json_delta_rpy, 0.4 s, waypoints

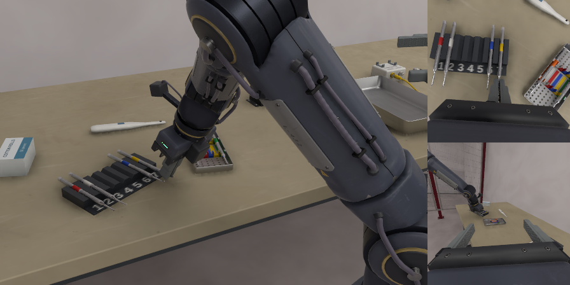R 382 -57 1091, 50 85 -13, 85 -46 25, 110. L 476 387 878, 39 23 -89, 50 -87 0, 2. Camera -274 605 1349, 82 -34 -46, -37 -93 3

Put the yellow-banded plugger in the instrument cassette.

{"right": {"position": {"x": -0.5, "y": 0.2, "z": 0.3}, "rotation": {"roll": 0.0, "pitch": -0.1, "yaw": 0.0}}, "left": {"position": {"x": -0.2, "y": -1.0, "z": 13.0}, "rotation": {"roll": 0.0, "pitch": -0.1, "yaw": 0.0}, "grip": 0.00}}
